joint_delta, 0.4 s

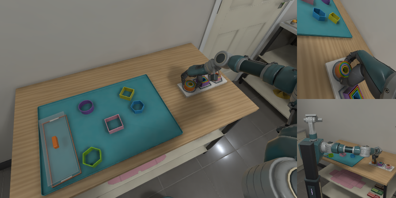R joints 93 98 -114 78 125 -41 -53, 406 -594 865, 0 -1 -100, 97 25 0, 54, tips 15 12 125, 24 81 125, 6 82 125, -10 43 56, -22 42 51. Torso joints 685. Base. Camera 231 10 1493, 36 -47 -80, -77 -64 3

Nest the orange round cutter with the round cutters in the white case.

R498496494496508506493501t500499500i500501500m500501500r500500500l500500500 B500500500
